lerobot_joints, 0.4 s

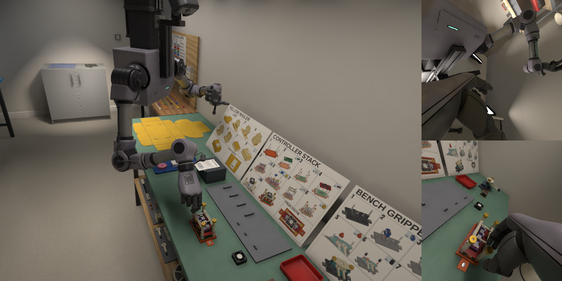R joints 2 18 115 -11 -92 50, 444 -421 88, 1 0 -100, 65 -76 1, 26, tips 11 23 125, 22 63 125, 5 63 126, -11 40 66, -27 38 60. L joints -11 53 138 158 -36 -166, 358 107 349, 74 -64 18, 65 65 -39, 96, tips 15 12 123, 26 -105 124, 5 -106 125, -16 -106 122, -40 -102 103. Torso joints 471. Base. Camera 695 -1105 727, -26 86 -44, 94 32 7
{"right_j1.pos": 1.6, "right_j2.pos": 17.5, "right_j3.pos": 115.1, "right_j4.pos": -11.4, "right_j5.pos": -92.4, "right_j6.pos": 49.8, "right_grip.pos": 27, "right_thumb_x.pos": 11.0, "right_thumb_y.pos": 22.6, "right_thumb_z.pos": 125.0, "right_index_x.pos": 21.9, "right_index_y.pos": 63.2, "right_index_z.pos": 125.0, "right_middle_x.pos": 5.0, "right_middle_y.pos": 63.5, "right_middle_z.pos": 125.6, "right_ring_x.pos": -11.3, "right_ring_y.pos": 40.0, "right_ring_z.pos": 65.9, "right_little_x.pos": -27.1, "right_little_y.pos": 37.8, "right_little_z.pos": 59.6, "left_j1.pos": -11.1, "left_j2.pos": 52.7, "left_j3.pos": 138.3, "left_j4.pos": 158.2, "left_j5.pos": -36.4, "left_j6.pos": -166.3, "left_grip.pos": 100, "left_thumb_x.pos": 15.1, "left_thumb_y.pos": 12.0, "left_thumb_z.pos": 123.1, "left_index_x.pos": 25.9, "left_index_y.pos": -105.5, "left_index_z.pos": 124.4, "left_middle_x.pos": 5.0, "left_middle_y.pos": -106.2, "left_middle_z.pos": 125.3, "left_ring_x.pos": -16.1, "left_ring_y.pos": -106.3, "left_ring_z.pos": 121.7, "left_little_x.pos": -39.7, "left_little_y.pos": -102.1, "left_little_z.pos": 103.2, "t1.pos": 470.9, "forward.pos": 0.0, "left.pos": 0.0, "turn_left.pos": 0.0}

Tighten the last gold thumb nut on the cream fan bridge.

{"right_j1.pos": -10.3, "right_j2.pos": 43.9, "right_j3.pos": 120.3, "right_j4.pos": 28.6, "right_j5.pos": -67.7, "right_j6.pos": 25.7, "right_grip.pos": 19, "right_thumb_x.pos": 15.0, "right_thumb_y.pos": 29.6, "right_thumb_z.pos": 125.0, "right_index_x.pos": 22.3, "right_index_y.pos": 63.3, "right_index_z.pos": 124.9, "right_middle_x.pos": 5.0, "right_middle_y.pos": 63.0, "right_middle_z.pos": 125.4, "right_ring_x.pos": -11.8, "right_ring_y.pos": 39.9, "right_ring_z.pos": 66.0, "right_little_x.pos": -27.4, "right_little_y.pos": 37.8, "right_little_z.pos": 59.0, "left_j1.pos": -10.9, "left_j2.pos": 52.7, "left_j3.pos": 138.2, "left_j4.pos": 158.2, "left_j5.pos": -36.5, "left_j6.pos": -166.3, "left_grip.pos": 100, "left_thumb_x.pos": 15.0, "left_thumb_y.pos": 12.0, "left_thumb_z.pos": 123.1, "left_index_x.pos": 25.9, "left_index_y.pos": -105.4, "left_index_z.pos": 124.4, "left_middle_x.pos": 5.0, "left_middle_y.pos": -106.2, "left_middle_z.pos": 125.3, "left_ring_x.pos": -16.1, "left_ring_y.pos": -106.3, "left_ring_z.pos": 121.7, "left_little_x.pos": -39.7, "left_little_y.pos": -102.0, "left_little_z.pos": 103.2, "t1.pos": 471.0, "forward.pos": 0.3, "left.pos": 0.0, "turn_left.pos": 0.0}
